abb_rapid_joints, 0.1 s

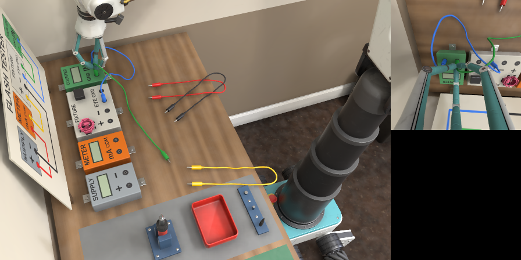R joints 39 43 -41 71 50 -81 -49, 621 -475 91, 10 -5 -99, 45 89 0, 1, tips 0 -4 201, 6 4 201, -7 5 201. Torso joints 524. Base. Camera 616 389 981, -21 -51 -84, -95 31 5
MoveAbsJ [39.0,43.1,-41.1,71.0,50.4,-81.3,-49.1], vmax, fine, tool0;
g_MoveTo 0.7;
Set_thumb [0.0,-4.0,200.8];
Set_index [6.2,4.2,201.0];
Set_middle [-7.1,5.1,200.7];
Set_torso [524.5];
Set_base [0.0,0.0,0.0];

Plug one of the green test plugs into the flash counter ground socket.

MoveAbsJ [38.8,42.0,-41.8,68.5,50.1,-79.5,-50.0], vmax, fine, tool0;
g_MoveTo 0.0;
Set_thumb [0.0,3.9,197.2];
Set_index [-3.4,-1.9,196.5];
Set_middle [1.8,-1.4,196.6];
Set_base [-0.1,-0.2,0.0];
